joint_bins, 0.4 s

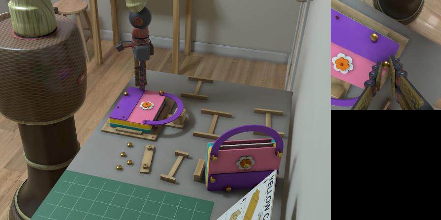R joints -9 14 51 103 1 13 -21, 430 63 92, -1 0 -100, -49 87 1, 15. Torso joints 357. Base. Camera 926 -1307 973, -23 79 -57, 96 28 0

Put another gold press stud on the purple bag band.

128 131 129 126 128 125 128 0 128 128 128 128
